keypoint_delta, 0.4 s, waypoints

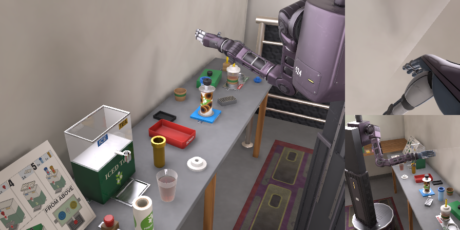R 156 449 1459, -2 -22 98, -100 6 -1, 81, tips 13 -10 103, 18 89 104, 3 90 105, -11 90 102, -24 88 86. Base. Camera 845, -1 51 86, 100 2 0

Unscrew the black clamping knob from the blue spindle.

R601484575459792364531675479t500500500 B500500500
